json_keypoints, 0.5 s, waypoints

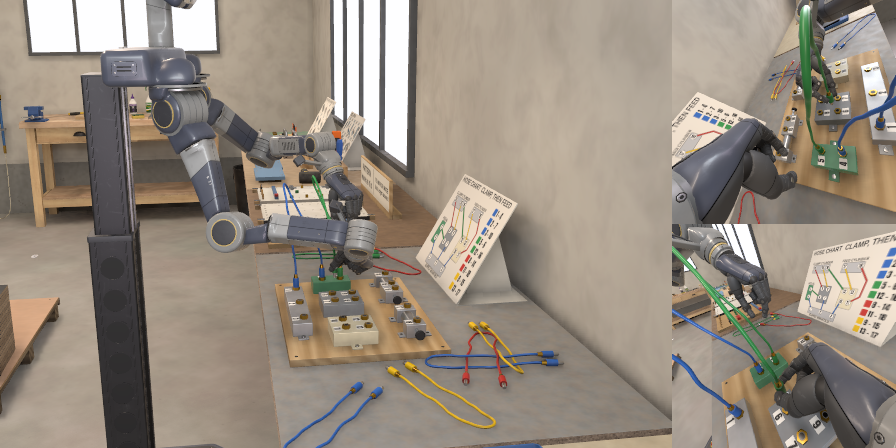R 441 -220 976, -51 57 -65, 75 67 0, 2, tips 12 35 124, 16 58 126, 7 45 63, -11 43 55, -22 42 51. L 483 -41 1033, -5 -5 -100, -59 81 -1, 14, tips 15 -26 124, 15 -67 125, 6 -43 74, -10 -40 66, -22 -39 59. Base. Camera 195 -1951 1524, 14 96 -25, 99 -14 -1
{"right": {"points": [501.5, -287.9, 1053.6, 432.3, -227.2, 975.8, 448.7, -212.6, 975.7], "thumb": [12.2, 34.5, 124.1], "index": [15.6, 58.3, 126.1], "middle": [6.7, 44.9, 62.7], "ring": [-10.6, 43.1, 55.3], "little": [-22.1, 41.7, 50.8]}, "left": {"points": [489.6, -35.2, 1152.3, 473.3, -27.5, 1032.5, 493.1, -54.8, 1032.8], "thumb": [14.8, -26.5, 124.3], "index": [14.8, -67.1, 125.4], "middle": [6.4, -43.2, 74.2], "ring": [-10.3, -40.4, 65.8], "little": [-21.8, -38.9, 59.2]}, "base": [0.0, 0.0, 0.000]}

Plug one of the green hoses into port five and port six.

{"right": {"points": [496.5, -289.9, 1035.7, 427.9, -228.5, 958.2, 442.8, -215.2, 958.1], "thumb": [16.2, 51.8, 118.6], "index": [18.8, 41.2, 120.1], "middle": [6.6, 44.9, 62.9], "ring": [-10.0, 42.9, 55.3], "little": [-22.2, 41.4, 51.2]}, "left": {"points": [490.2, -33.6, 1152.6, 473.7, -25.7, 1032.8, 493.5, -52.8, 1033.0], "thumb": [15.1, -26.0, 124.3], "index": [15.3, -67.6, 125.5], "middle": [6.3, -43.3, 74.3], "ring": [-10.4, -40.1, 66.0], "little": [-21.5, -38.8, 59.3]}, "base": [0.1, 0.0, 0.000]}
